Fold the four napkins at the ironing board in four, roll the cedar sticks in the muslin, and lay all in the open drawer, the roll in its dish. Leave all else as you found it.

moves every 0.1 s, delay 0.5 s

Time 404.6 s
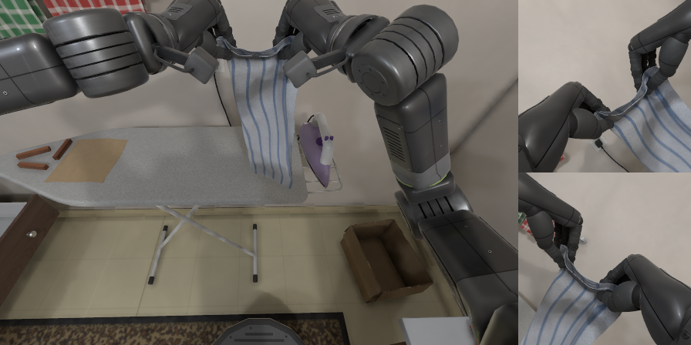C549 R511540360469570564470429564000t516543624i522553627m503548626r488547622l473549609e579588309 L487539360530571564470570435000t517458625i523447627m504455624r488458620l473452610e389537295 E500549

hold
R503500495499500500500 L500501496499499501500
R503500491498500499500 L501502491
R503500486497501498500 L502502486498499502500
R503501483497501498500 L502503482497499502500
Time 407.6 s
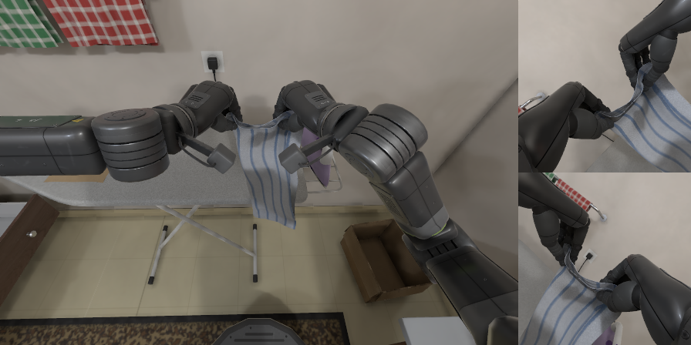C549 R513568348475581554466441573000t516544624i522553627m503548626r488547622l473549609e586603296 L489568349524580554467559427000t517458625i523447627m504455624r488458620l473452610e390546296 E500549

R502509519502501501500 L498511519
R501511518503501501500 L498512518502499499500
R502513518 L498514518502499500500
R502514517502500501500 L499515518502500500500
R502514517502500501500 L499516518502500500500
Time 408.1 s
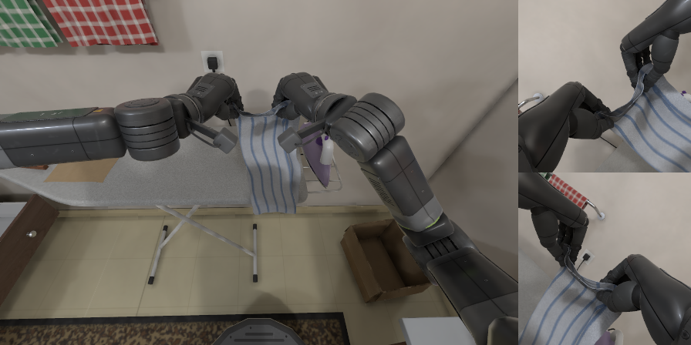C549 R512571361473579555466439571000t516544624i522553627m503548626r488547622l473549609e586604295 L488570361525579556467562428000t517458625i523447627m504455624r488458620l473452610e391548298 E500549

R502515517 L498517517
R502515516502500500500 L498517516502499499500e504507503
R502516516503500501500 L498517516e505509503
R502516516 L498517517502499500500e505510503
R502515516502501501500 L498517517502499500500e505510503
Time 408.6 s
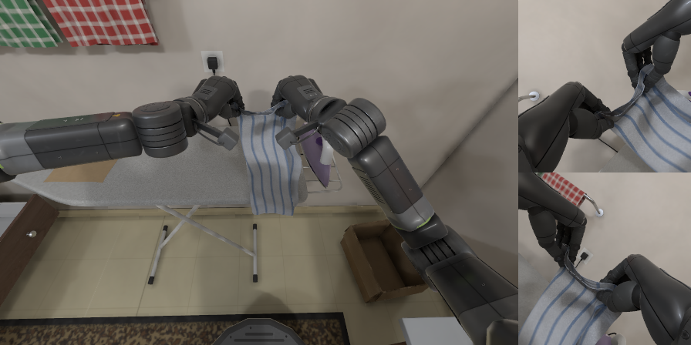C549 R512576370472577557467436570000t516544624i522553627m503548626r488547622l473549609e586606293 L488576370526577558468564430000t517458625i523447627m504455624r488458620l473452610e392553299 E500549

R502516515 L498518516502499500500
R502515515502500500500 L498517516
R502515515502500500500 L498516516502500500500
R502516515502500501500 L498517516
R502516515502500501500 L498517515502499499500
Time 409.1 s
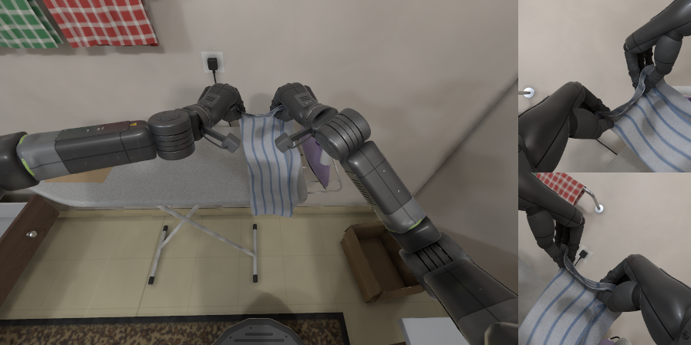C549 R512584379471575560468434568000t516544624i522553627m503548626r488547622l473549609e585608291 L488584379527575561469566432000t517458625i523447627m504455624r488458620l473452610e395560301 E500549

R502516515 L498517515
R502516515502501500500 L498518515502499500500
R502515514502501501500 L498517514
R502514512502500501500 L498515512
R502511509 L497512509501499500500
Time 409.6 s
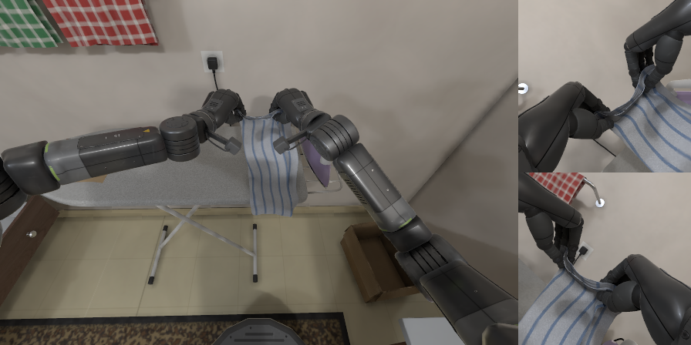C549 R512591386470573561469432566000t516544624i522553627m503548626r488547622l473549609e583610290 L488591386528573562469568434000t517458625i523447627m504455624r488458620l473452610e398565302 E500549

R502508506 L498509507
R502504503 L498506504e502500501
L498503501e501496502
hold
L498502500
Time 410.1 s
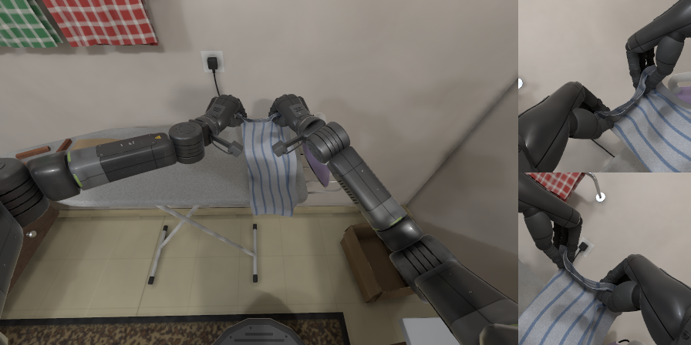C549 R512599393470571563469430564000t516544624i522553627m503548626r488547622l473549609e581611290 L488599393529572564470570435000t517458625i523447627m504455624r488458620l473452610e401572303 E500549

hold
hold
hold
hold
hold
R503498501 L499500501
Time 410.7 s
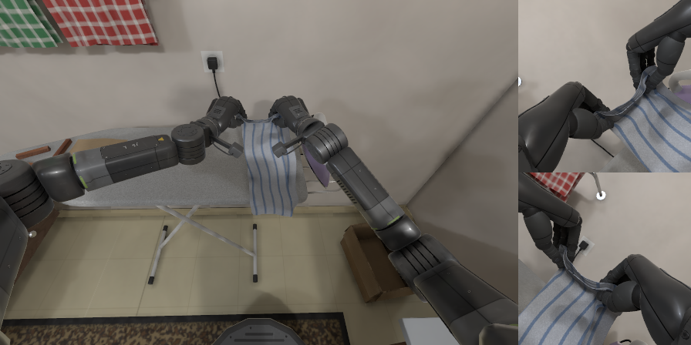C549 R512600395469571563470430564000t516544624i522553627m503548626r488547622l473549609e580611290 L488600395529571564471570435000t517458625i523447627m504455624r488458620l473452610e402573303 E500549

R503496503 L499498503
R504494505 L501496506
R505493506 L501495507501500500500
R506492508501501500500 L502493508
R506491509 L503492509
R506490509 L503491510
R506490509 L503492510
R506490509 L504492509
